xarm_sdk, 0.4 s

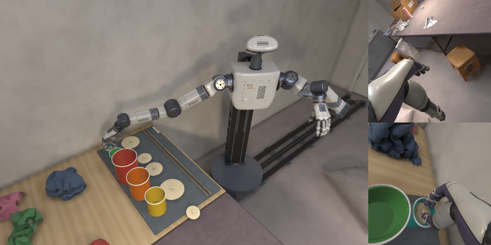R 251 -949 100, -4 -7 -100, 9 -99 6, 16, tips 15 31 124, 24 63 125, 6 63 125, -10 41 61, -22 40 57. L 440 251 342, 0 0 -100, -100 0 0, 96, tips 15 12 123, 21 -106 124, 4 -106 125, -13 -107 122, -28 -104 102. Base. Camera 1499 -494 1253, -78 2 -62, 4 100 -2
right.set_servo_cartesian([250.5, -948.5, 100.0, 176.4, 2.6, 4.9])
right.set_gripper_position(144)
right.move_thumb(15.2, 31.5, 123.8)
right.move_index(23.7, 62.6, 125.1)
right.move_middle(6.4, 62.8, 124.8)
right.move_ring(-9.9, 40.8, 61.3)
right.move_little(-22.0, 40.0, 56.9)
left.set_servo_cartesian([440.5, 250.6, 341.8, -180.0, 0.0, -90.0])
left.set_gripper_position(850)
left.move_thumb(15.0, 12.0, 123.1)
left.move_index(21.1, -105.7, 124.2)
left.move_middle(4.0, -106.2, 125.3)
left.move_ring(-12.6, -106.9, 121.5)
left.move_little(-28.2, -104.4, 102.2)
base.move(0.0, 0.0, 0.0)

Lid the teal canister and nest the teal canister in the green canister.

right.set_servo_cartesian([252.1, -942.8, 112.3, 176.4, 2.6, 4.9])
right.set_gripper_position(242)
right.move_thumb(15.2, 25.4, 123.8)
right.move_index(23.7, 67.6, 125.1)
right.move_middle(6.4, 67.9, 124.8)
right.move_ring(-9.9, 40.9, 64.0)
right.move_little(-21.5, 40.0, 58.6)
left.set_servo_cartesian([440.5, 250.5, 341.8, -180.0, 0.0, -90.0])
